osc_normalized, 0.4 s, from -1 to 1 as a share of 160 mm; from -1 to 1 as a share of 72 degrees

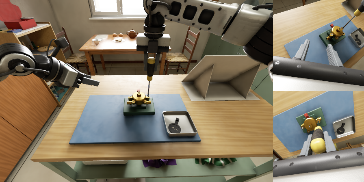R 526 -106 258, 0 0 -100, -21 -98 0, 29. L 503 133 226, 50 -55 -67, -73 -68 0, 48. Base. Head -6 40. Camera 124 -8 479, 76 -8 -65, -10 -100 0

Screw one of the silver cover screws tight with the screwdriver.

[-0.003, -0.001, -0.001, 0.000, -0.001, -0.701, 0.66, 0.000, 0.000, 0.000, 0.000, 0.000, 0.000, 0.12, 0.000, 0.000, 0.000, 0.000, 0.000]
